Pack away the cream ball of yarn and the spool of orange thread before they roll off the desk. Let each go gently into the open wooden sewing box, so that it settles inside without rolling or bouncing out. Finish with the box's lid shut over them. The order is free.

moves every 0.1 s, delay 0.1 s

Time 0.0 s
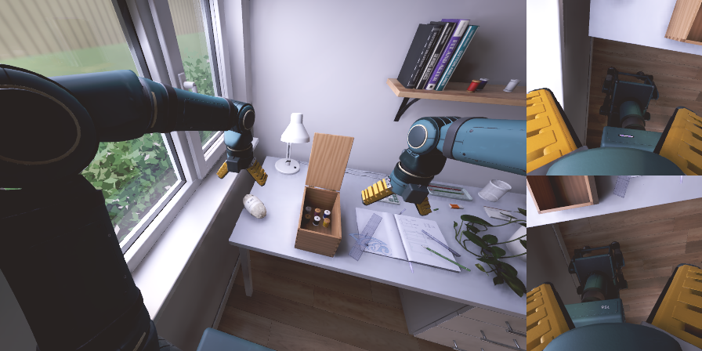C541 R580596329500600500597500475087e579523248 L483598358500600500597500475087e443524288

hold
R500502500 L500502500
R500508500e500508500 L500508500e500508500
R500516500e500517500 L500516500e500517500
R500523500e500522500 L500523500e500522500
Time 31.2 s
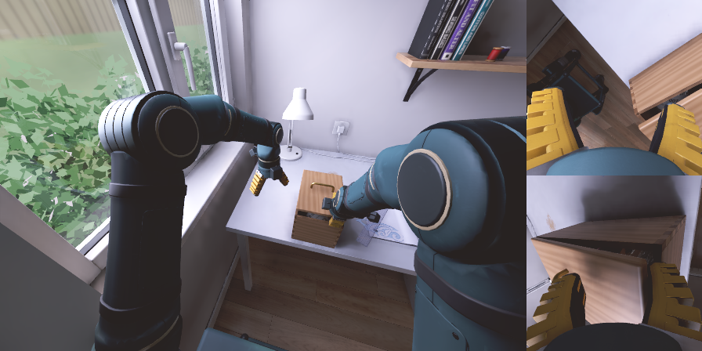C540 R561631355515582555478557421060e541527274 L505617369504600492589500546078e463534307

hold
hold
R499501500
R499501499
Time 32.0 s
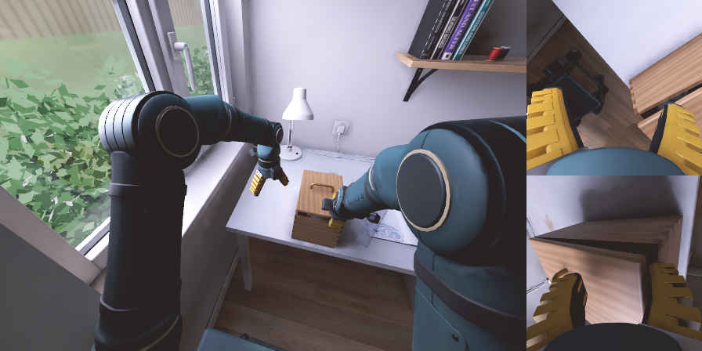C541 R561631354515582555478557421059e540527273 L505617369504600492589500546078e463534306

hold
hold
R500503499
R499504498
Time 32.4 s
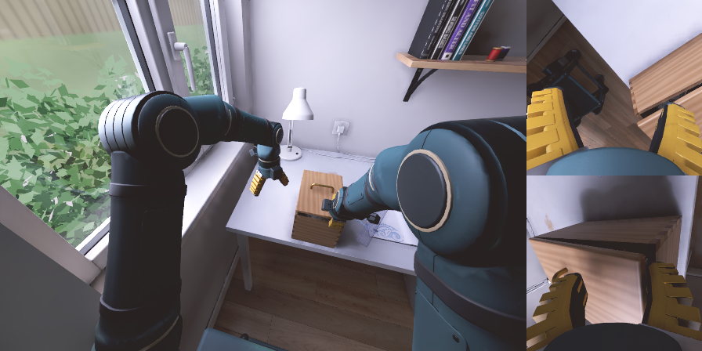C541 R560631354515582555478557421059e540527273 L505617369504600492589500546078e463534306

hold
R500504499
R500505499
hold
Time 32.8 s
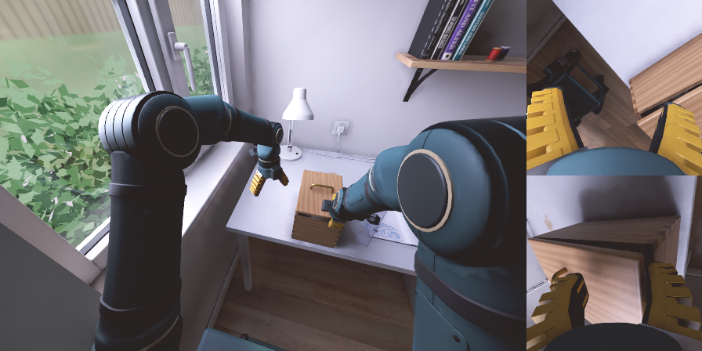C540 R560631354515582555478557421058e540527273 L505617369504600492589500546078e464534307

R500505499
hold
R500505500
hold
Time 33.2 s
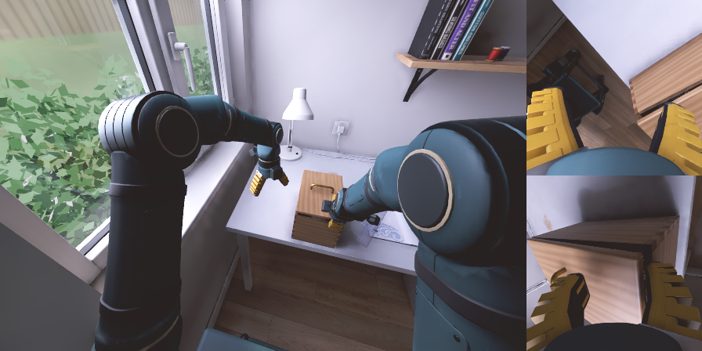C540 R560631354515582555478557421057e541527274 L505617369504600492589500546078e464534307

hold
R500505499
R499505498
R499504496
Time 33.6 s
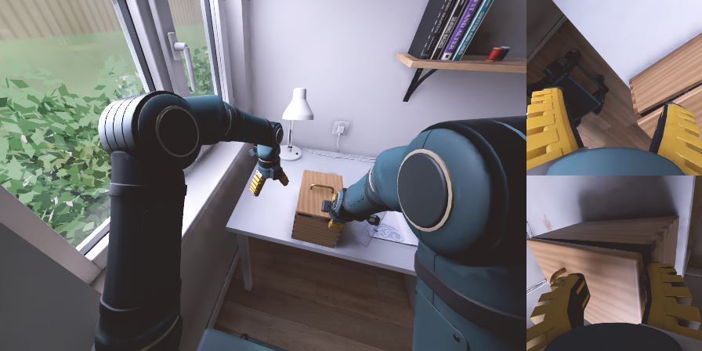C540 R560632353515582555478557421056e541527274 L505617369504600492589500546078e464534307

R498501493
R497491491 L500500501
R496481487
R497473490
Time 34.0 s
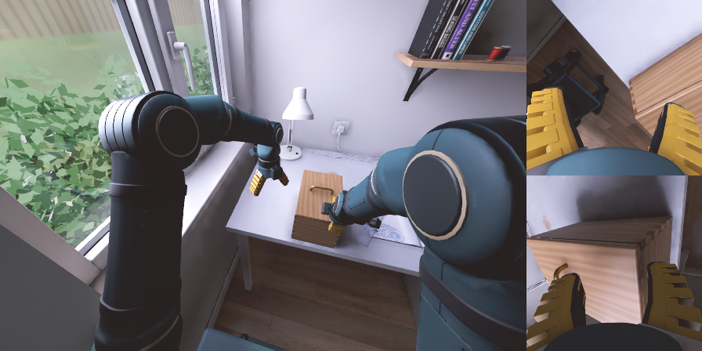C541 R559630350515582555478557421061e540526271 L505617369504600492589500546078e463534306

R499468495
R500470498
R500476499
R500483500
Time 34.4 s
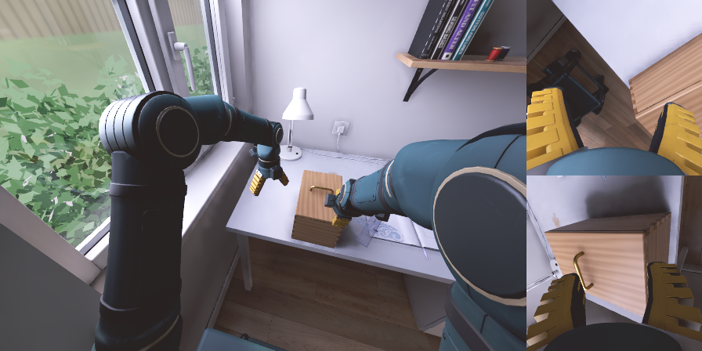C541 R559618348515582555478557421061e537521261 L505617369504600492589500546078e464534307

R500490500
R500496500
R500499500
hold
